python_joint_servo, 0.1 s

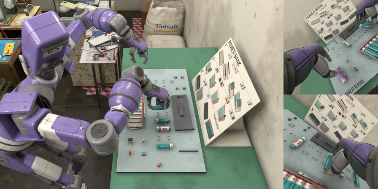R joints 127 26 -81 102 -120 89 -106, 575 -21 62, 2 0 -100, 100 0 2, 39, tips 15 10 124, 15 84 125, 6 44 67, -10 41 58. L joints 150 73 -96 122 85 -75 41, 487 252 111, 0 0 -100, -98 18 0, 23, tips 15 -20 125, 15 -73 126, 6 -44 74, -10 -40 67. Torso joints 342. Base. Camera 509 -857 911, -1 73 -68, 100 0 -1
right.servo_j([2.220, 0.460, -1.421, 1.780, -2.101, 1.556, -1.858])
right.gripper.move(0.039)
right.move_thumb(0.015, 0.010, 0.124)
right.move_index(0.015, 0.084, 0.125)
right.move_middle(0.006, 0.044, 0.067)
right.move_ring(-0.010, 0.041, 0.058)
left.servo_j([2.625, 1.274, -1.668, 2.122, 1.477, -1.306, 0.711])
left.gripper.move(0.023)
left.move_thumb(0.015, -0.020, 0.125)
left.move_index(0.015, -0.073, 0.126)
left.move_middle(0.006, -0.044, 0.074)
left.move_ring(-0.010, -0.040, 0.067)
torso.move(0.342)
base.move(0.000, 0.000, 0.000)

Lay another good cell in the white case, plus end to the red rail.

right.servo_j([2.235, 0.497, -1.414, 1.985, -2.117, 1.640, -1.717])
right.gripper.move(0.025)
right.move_thumb(0.016, 0.025, 0.123)
right.move_index(0.016, 0.070, 0.124)
right.move_middle(0.006, 0.044, 0.064)
right.move_ring(-0.010, 0.041, 0.057)
left.move_thumb(0.015, -0.021, 0.125)
left.move_index(0.014, -0.073, 0.125)
left.move_middle(0.006, -0.044, 0.075)
left.move_ring(-0.010, -0.040, 0.066)
